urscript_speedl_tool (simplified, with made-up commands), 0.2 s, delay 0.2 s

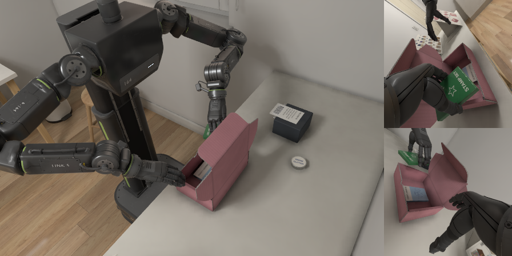R -145 703 481, 21 98 1, 98 -21 4, 81, tips 13 -15 101, 18 93 102, 3 94 103, -11 94 100, -24 93 83. L 25 725 702, 19 98 -12, 28 6 96, 67, tips 13 -1 105, 18 -82 107, 3 -78 105, -11 -78 102, -23 -77 91. Base. Camera 1665, -7 71 70, 100 9 0

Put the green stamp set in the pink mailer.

right: speedl(in_tool([-0.001, -0.002, -0.001, 0.00, 0.00, 0.00]), a=5)
right: rq_move(0)
right: set_thumb([0.000, 0.000, 0.000])
right: set_index([0.000, 0.000, 0.000])
right: set_middle([0.000, 0.000, 0.000])
right: set_ring([0.000, 0.000, 0.000])
right: set_little([0.000, 0.000, 0.000])
left: speedl(in_tool([0.007, -0.159, 0.120, 0.01, 0.01, 0.01]), a=5)
left: rq_move(92)
left: set_thumb([0.000, 0.000, 0.000])
left: set_index([-0.006, -0.003, -0.004])
left: set_middle([0.003, 0.005, -0.004])
left: set_ring([0.000, 0.000, 0.000])
left: set_little([0.000, 0.000, 0.000])
set_base([0.000, 0.000, 0.00])
